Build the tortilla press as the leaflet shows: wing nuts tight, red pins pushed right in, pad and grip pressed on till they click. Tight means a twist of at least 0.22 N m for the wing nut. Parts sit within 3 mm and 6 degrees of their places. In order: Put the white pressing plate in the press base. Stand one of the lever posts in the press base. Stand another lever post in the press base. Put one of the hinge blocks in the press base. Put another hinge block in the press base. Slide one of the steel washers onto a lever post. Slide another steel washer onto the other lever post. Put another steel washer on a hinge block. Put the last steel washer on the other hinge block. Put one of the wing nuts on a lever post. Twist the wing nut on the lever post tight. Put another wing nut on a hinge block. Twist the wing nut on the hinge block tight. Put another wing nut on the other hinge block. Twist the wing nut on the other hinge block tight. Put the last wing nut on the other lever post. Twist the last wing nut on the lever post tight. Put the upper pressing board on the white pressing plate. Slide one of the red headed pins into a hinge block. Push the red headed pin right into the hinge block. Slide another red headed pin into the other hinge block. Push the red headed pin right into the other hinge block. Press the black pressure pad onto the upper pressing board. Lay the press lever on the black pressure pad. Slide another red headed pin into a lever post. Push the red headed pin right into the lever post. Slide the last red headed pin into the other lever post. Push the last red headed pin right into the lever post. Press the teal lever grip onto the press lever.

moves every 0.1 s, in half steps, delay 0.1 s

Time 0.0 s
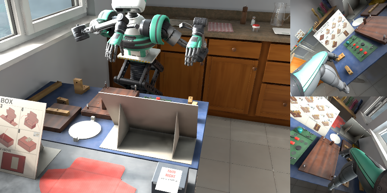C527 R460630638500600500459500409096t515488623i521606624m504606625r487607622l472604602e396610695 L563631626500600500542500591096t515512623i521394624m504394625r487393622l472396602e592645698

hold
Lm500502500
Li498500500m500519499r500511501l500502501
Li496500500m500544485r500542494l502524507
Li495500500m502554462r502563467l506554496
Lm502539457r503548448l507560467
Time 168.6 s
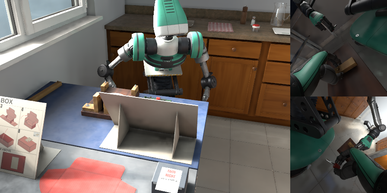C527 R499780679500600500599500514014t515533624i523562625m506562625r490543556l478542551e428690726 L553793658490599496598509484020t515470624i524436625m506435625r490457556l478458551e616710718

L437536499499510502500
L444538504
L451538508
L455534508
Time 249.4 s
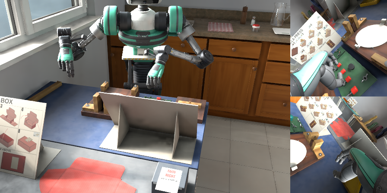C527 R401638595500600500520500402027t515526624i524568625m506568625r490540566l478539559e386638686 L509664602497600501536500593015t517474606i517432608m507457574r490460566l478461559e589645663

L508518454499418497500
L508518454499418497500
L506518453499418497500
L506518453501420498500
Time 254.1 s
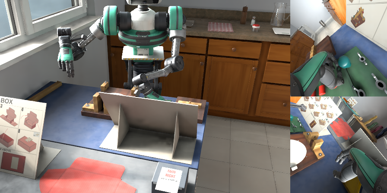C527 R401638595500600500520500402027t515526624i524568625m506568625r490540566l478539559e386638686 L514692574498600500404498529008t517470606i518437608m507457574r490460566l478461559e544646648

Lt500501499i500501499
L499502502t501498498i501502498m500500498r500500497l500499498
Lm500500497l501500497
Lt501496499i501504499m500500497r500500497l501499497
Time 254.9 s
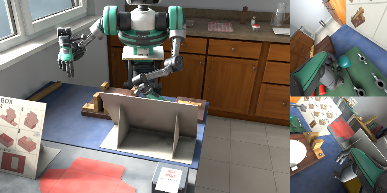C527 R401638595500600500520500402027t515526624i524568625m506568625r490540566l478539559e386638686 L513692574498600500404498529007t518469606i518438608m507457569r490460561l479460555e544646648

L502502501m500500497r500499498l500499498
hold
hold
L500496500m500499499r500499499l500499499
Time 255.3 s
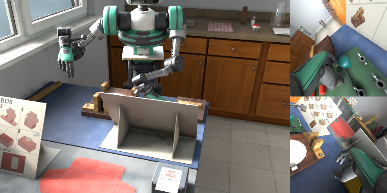C527 R401638595500600500520500402027t515526624i524568625m506568625r490540566l478539559e386638686 L513692574497600500404498529007t518469606i518438608m507457565r490459559l479459553e544646648

L500488500
L497474503500502500500
L490460511498510499500
L466448531497530497500
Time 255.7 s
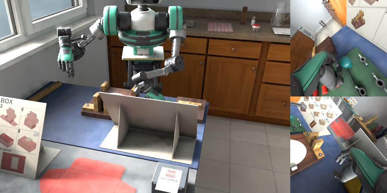C527 R401638595500600500520500402027t515526624i524568625m506568625r490540566l478539559e386638686 L512687575498600499405498532007t518469606i518438608m507456565r490458558l478459552e545646648

L444444552498550495500e500532538
L427452570496564492500e498538548
L417464579494572492500e514530539
L412474582494576492500e525520526
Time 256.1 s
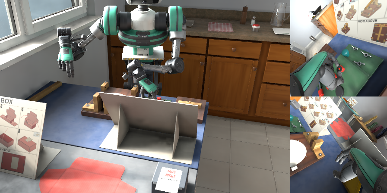C527 R401638595500600500520500402027t515526624i524568625m506568625r490540566l478539559e386638686 L498676589501600495428504569007t518469606i518438608m507456565r490458558l478459552e547653656

L410478583496578494500e523514519
L410478581493578495500e523510512
L412478582492578497500e521506507
L412478584492580499500e518502502
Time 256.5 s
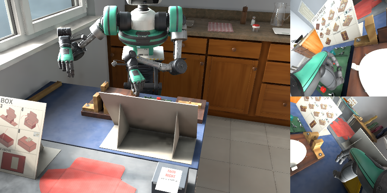C527 R401638595500600500520500402027t515526624i524568625m506568625r490540566l478539559e386638686 L479671606500599488478512597007t518469606i518438608m507456565r490458558l478459552e552655659

L412476582492580499500e516498497
L412476582493578502500e509494493
L412476582492578504500e506492489
L410478581492578504500e503490484
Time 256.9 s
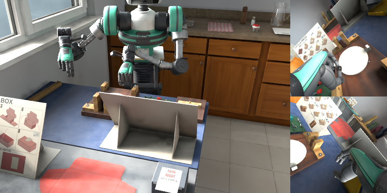C527 R401638595500600500520500402027t515526624i524568625m506568625r490540566l478539559e386638686 L461665624492598483534519592007t518469606i518438608m507456565r490458558l478459552e554654657

L411480579494578506500e498488482
L414488578495578507500e496486482
L419502574495574507500e496486482
L442522552497554508500e499492489
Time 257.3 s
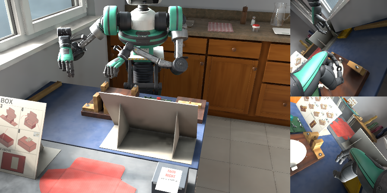C527 R401638595500600500520500402027t515526624i524568625m506568625r490540566l478539559e386638686 L442663641479597485577525559007t518469606i518438608m507456565r490458558l478459552e552651653

L466534531500532506500
L485530514
L495518502499504502500
L498510499500502500500
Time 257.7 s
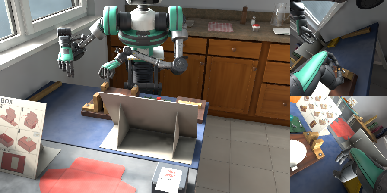C527 R401638595500600500520500402027t515526624i524568625m506568625r490540566l478539559e386638686 L437668646475596488584528547007t518469606i518438608m507456565r490458558l478459552e553651654

hold
hold
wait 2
L502500501
L503504503502500501500
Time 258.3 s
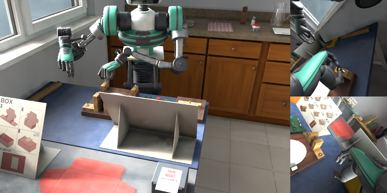C527 R401638595500600500520500402027t515526624i524568625m506568625r490540566l478539559e386638686 L437669646475596488584528546007t518469606i518438608m507456565r490458558l478459552e553651654

L504508506
L504508506
L503508503
L500508500
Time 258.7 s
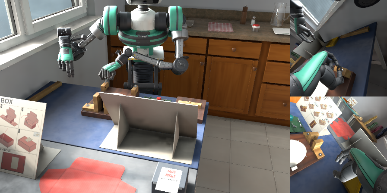C527 R401638595500600500520500402027t515526624i524568625m506568625r490540566l478539559e386638686 L438670646475596489584527547007t518469606i518438608m507456565r490458558l478459552e554652654

L500506500
L498504499
L496502499
L496500499
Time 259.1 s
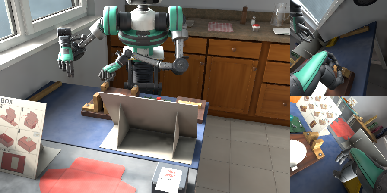C527 R401638595500600500520500402027t515526624i524568625m506568625r490540566l478539559e386638686 L437672646475596489584527547007t518469606i518438608m507456565r490458558l478459552e554652655

L497500497503500499500
L497500497503500497500
L498500499503500492500
L500502500506500489500
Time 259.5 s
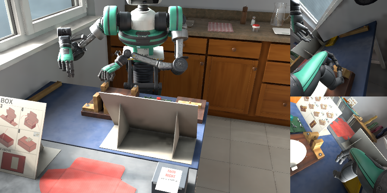C527 R401638595500600500520500402027t515526624i524568625m506568625r490540566l478539559e386638686 L437672646477597491585524547007t518469607i518438608m507456565r490458558l478459552e552652654

L500506500509500486500
L500506500510500484500
L498504499508500484500
L498506499508500484500
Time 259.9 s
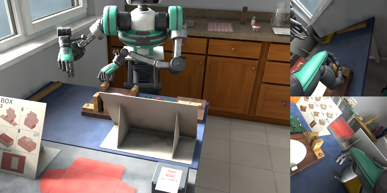C527 R401638595500600500520500402027t515526624i524568625m506568625r490540566l478539559e386638686 L437673646488599497587512548007t518469607i518438608m507456565r490458558l478459552e547650652

L498506499510500484500
L498504499506500487500
hold
hold
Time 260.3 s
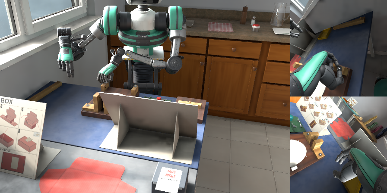C527 R401638595500600500520500402027t515526624i524568625m506568625r490540566l478539559e386638686 L437674646497600502588502548007t518469607i518438608m507456565r490458558l478459552e543648651

Lt501498499r499499499
Lt500499499i500502499
Lt499500500i500499500r500501500
Lt499501500r501501501
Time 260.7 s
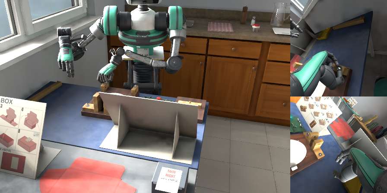C527 R401638595500600500520500402027t515526624i524568625m506568625r490540566l478539559e386638686 L437674646497600501588502548007t518469607i518438608m507456565r490458557l478459552e543648651

Lt500502500i500498500
Lt500505500i499494500m500501503r500500502l500501501
Lt500504500i499495500m500501506l500500503
Lm500500506r500502503l500502505
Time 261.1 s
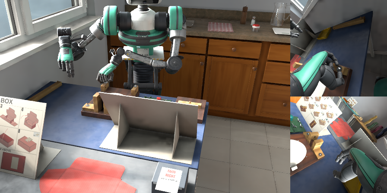C527 R401638595500600500520500402027t515526624i524568625m506568625r490540566l478539559e386638686 L437674646497600501588502548014t518474607i518433608m507457568r490459559l478459553e543648651

Lm500500505r500502504l500501503
Lm499500504
Ll501500502
L505484498r500500502
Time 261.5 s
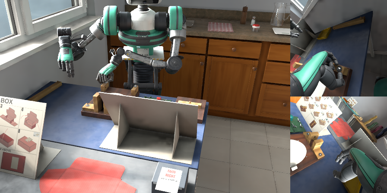C527 R401638595500600500520500402027t515526624i524568625m506568625r490540566l478539559e386638686 L437674646497600501588502548015t518474607i517432608m506457574r490461563l478460557e543648651

L513460492500498500500e505486485
R515502494 L533440478500494500500l500500501
R534508486500502500500 L561432460500490500500r500499501l500500501
R562514475500506500500 L584436447502488501500
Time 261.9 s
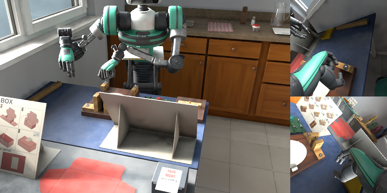C527 R404639594500600500519500402027t515526624i524568625m506568625r490540566l478539559e386638685 L444664641497600501586502552015t518474607i517432608m506457574r491461565l479460559e548646647

R588518467500508500500 L597446440500486500500r499499501
R602522461500508500500 L603456441501484498500
R605524458500508500500t500499500 L605458441501482498500r500500501
R608524457498510499500t500500501 L606458444501482498500
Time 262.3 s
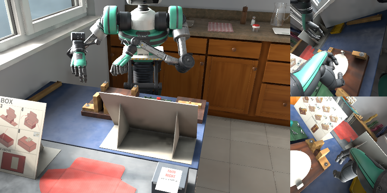C527 R424644586500600500513500401027t515526624i524568625m506568625r490540566l478539559e392640675 L466654629496600501579502561015t518474607i517432608m506457574r490460566l479460559e564643646

R607524459498510499500t501505499i499497499m500498499r500500499 L608460446501482498500
R607524459498508499500t500502500i500497500m500498500r500500501 L611460449501482498500
R608524457498508499500t500504499i500499500m500499500r499500500 L613460455501482498500
R608526457500510500500t500508498i500497499m500497499r500500498l501500498 L614460459501480498500
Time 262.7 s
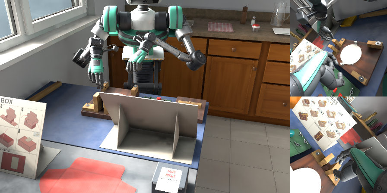C527 R448649576500600500506500400023t515528624i524565625m506566625r490540566l478539559e405644662 L489645618497600500570502571015t518474607i517432608m506457574r490460566l479460559e581639649

R607526459500510500500t500501500i500499500m500500501r500500501l501500500 L615460462501480498500
R605526458498508499500t500504500i500497500m500498500r500500499l500500499 L616458464501480498500
R605530460498508499500t500495502i500501501m500500501r500500501l500500501 L616458470501480498500
R602540461498508499500t500496501l500500501 L616460477500480500500
